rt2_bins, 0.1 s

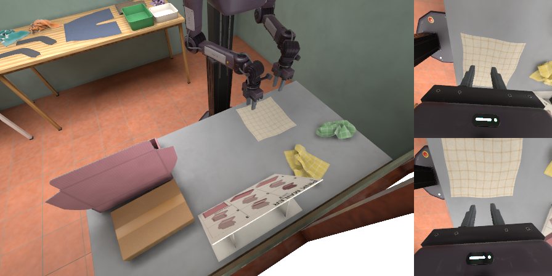R 387 -92 151, 7 5 -100, 100 2 7, 34. L 350 108 161, 9 -9 -99, 100 1 9, 37. Base. Camera 924 -589 885, -52 22 -83, 45 89 -4

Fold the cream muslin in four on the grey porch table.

0 129 130 130 126 131 127 177 138 135 128 133 134 129 170 128 128 128
